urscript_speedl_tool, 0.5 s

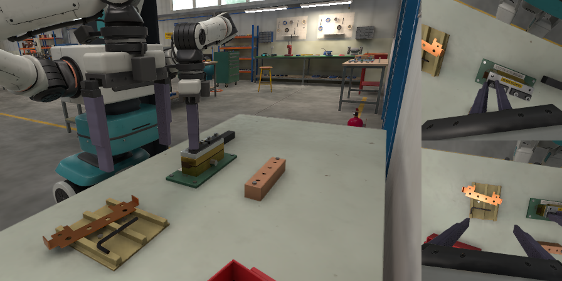R -133 171 457, 0 100 0, 54 0 84, 128. L -50 238 678, 0 100 0, 3 0 100, 20. Base. Camera 1137, -1 33 95, 100 3 0

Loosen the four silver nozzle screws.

speedl(in_tool([0.000, 0.000, 0.000, 0.00, 0.00, 0.00]), a=5) # right
rq_move(0) # right
speedl(in_tool([0.000, 0.000, 0.000, 0.00, 0.00, -0.27]), a=5) # left
rq_move(254) # left
set_base([0.000, 0.000, 0.000])
